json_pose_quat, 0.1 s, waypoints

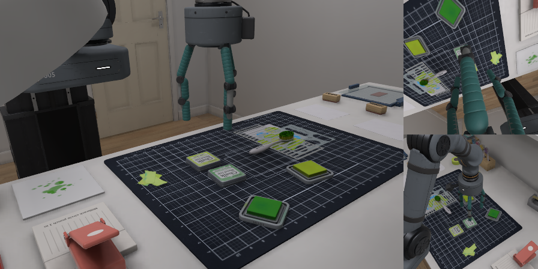R 512 193 145, 0 0 -100, 33 -94 0, 93. Camera 1000 -172 352, -77 52 -37, 57 82 -3
{"arm": {"position": [0.512, 0.193, 0.145], "rotation": [0.001, 0.986, 0.167, -0.002], "gripper": 0.093}}

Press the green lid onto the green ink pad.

{"arm": {"position": [0.511, 0.217, 0.086], "rotation": [-0.001, 0.978, 0.208, 0.005]}}
